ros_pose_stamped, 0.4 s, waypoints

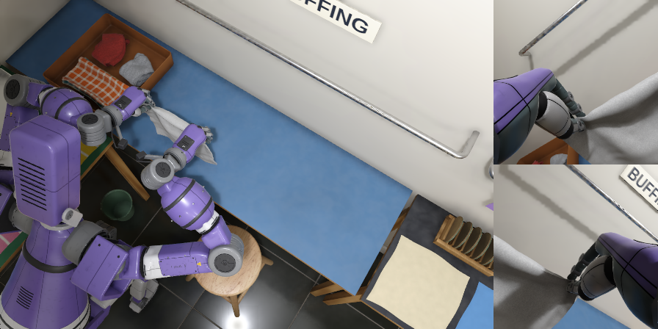R 532 -215 1038, 48 -5 -88, 87 -8 48, 0, tips 15 40 124, 21 54 126, 2 50 125, -13 47 122. L 549 -21 1039, 48 -4 -88, -87 8 -48, 0, tips 14 -36 124, 22 -50 125, 3 -49 126, -13 -47 121. Base. Camera 156 -570 2126, 31 16 -93, 49 -87 1
right_pose: {position: {x: 0.5320, y: -0.2154, z: 1.0380}, orientation: {x: 0.716, y: 0.652, z: 0.167, w: 0.184}}
right_gripper: {position: 0.0000}
right_thumb: {thumb_x: 0.0153, thumb_y: 0.0399, thumb_z: 0.1240}
right_index: {index_x: 0.0208, index_y: 0.0544, index_z: 0.1258}
right_middle: {middle_x: 0.0021, middle_y: 0.0503, middle_z: 0.1249}
right_ring: {ring_x: -0.0125, ring_y: 0.0474, ring_z: 0.1217}
left_pose: {position: {x: 0.5490, y: -0.0211, z: 1.0385}, orientation: {x: -0.653, y: 0.715, z: -0.184, w: 0.168}}
left_gripper: {position: 0.0000}
left_thumb: {thumb_x: 0.0138, thumb_y: -0.0359, thumb_z: 0.1241}
left_index: {index_x: 0.0217, index_y: -0.0496, index_z: 0.1254}
left_middle: {middle_x: 0.0026, middle_y: -0.0489, middle_z: 0.1264}
left_ring: {ring_x: -0.0129, ring_y: -0.0466, ring_z: 0.1212}
base: {forward: 0.0000, left: 0.0000, turn_left: 0.000}

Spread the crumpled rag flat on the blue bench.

right_pose: {position: {x: 0.5501, y: -0.2171, z: 0.9960}, orientation: {x: 0.718, y: 0.654, z: 0.158, w: 0.177}}
right_thumb: {thumb_x: 0.0198, thumb_y: 0.0757, thumb_z: 0.1041}
right_index: {index_x: 0.0189, index_y: 0.0325, index_z: 0.1152}
right_middle: {middle_x: 0.0047, middle_y: 0.0404, middle_z: 0.1194}
right_ring: {ring_x: -0.0125, ring_y: 0.0476, ring_z: 0.1216}
left_pose: {position: {x: 0.5680, y: -0.0233, z: 0.9962}, orientation: {x: -0.654, y: 0.718, z: -0.175, w: 0.161}}
left_thumb: {thumb_x: 0.0204, thumb_y: -0.0739, thumb_z: 0.1044}
left_index: {index_x: 0.0180, index_y: -0.0259, index_z: 0.1125}
left_middle: {middle_x: 0.0053, middle_y: -0.0359, middle_z: 0.1187}
left_ring: {ring_x: -0.0129, ring_y: -0.0464, ring_z: 0.1212}
base: {forward: -0.0001, left: -0.0001, turn_left: 0.000}
